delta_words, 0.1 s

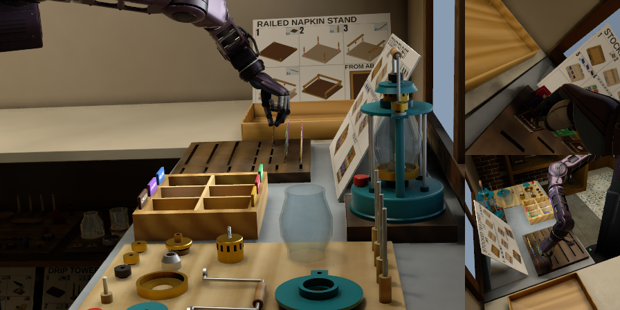R 77 366 1779, -6 99 -9, 99 6 -9, 1, tips 13 32 106, 21 45 106, 5 45 106, -8 34 55, -18 32 50. Base. Camera 1263, -1 24 97, 100 6 0

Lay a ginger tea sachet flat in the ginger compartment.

R up 7 near 1 tipaway 0 close 1t501511497i499494498m500499499r500500500l501501499 B500500500
